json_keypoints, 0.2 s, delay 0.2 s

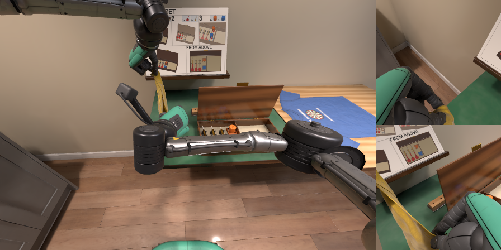R 456 71 223, 63 43 -64, 62 -78 8, 0, tips 11 42 125, 17 51 126, 6 45 63, -10 43 56, -22 42 51. L 615 118 311, 40 -24 -88, -31 -94 12, 0, tips 11 -42 124, 17 -52 126, 7 -45 63, -10 -43 56, -22 -42 51. Base. Head 0 39. Camera 127 -1 511, 72 0 -69, -1 -100 0
{"right": {"points": [379.6, 19.1, 300.2, 449.4, 79.0, 222.4, 461.8, 63.4, 224.1], "thumb": [11.0, 42.2, 125.2], "index": [16.8, 51.4, 125.6], "middle": [6.2, 44.7, 62.9], "ring": [-10.0, 42.9, 55.8], "little": [-21.8, 41.5, 50.8]}, "left": {"points": [567.0, 147.0, 416.5, 612.4, 108.3, 311.9, 618.6, 127.2, 309.5], "thumb": [11.5, -42.3, 123.9], "index": [17.0, -52.4, 125.6], "middle": [6.5, -44.8, 62.8], "ring": [-10.0, -42.9, 55.9], "little": [-21.8, -41.6, 50.6]}, "base": [0.0, 0.0, 0.000], "head": [-0.006, 0.674]}

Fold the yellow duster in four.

{"right": {"points": [378.7, -0.4, 364.9, 428.8, 60.4, 273.9, 444.3, 47.9, 276.3], "thumb": [17.5, 67.6, 115.1], "index": [21.4, 26.7, 114.0], "middle": [6.2, 44.5, 63.2], "ring": [-10.1, 42.5, 55.9], "little": [-21.4, 41.4, 50.9]}, "left": {"points": [562.2, 188.9, 369.0, 605.2, 127.5, 274.7, 617.4, 143.3, 272.2], "thumb": [17.6, -63.8, 115.0], "index": [20.9, -30.8, 115.1], "middle": [6.5, -44.5, 63.4], "ring": [-10.4, -42.6, 56.1], "little": [-21.3, -41.2, 51.2]}, "base": [0.0, -0.2, 0.000]}
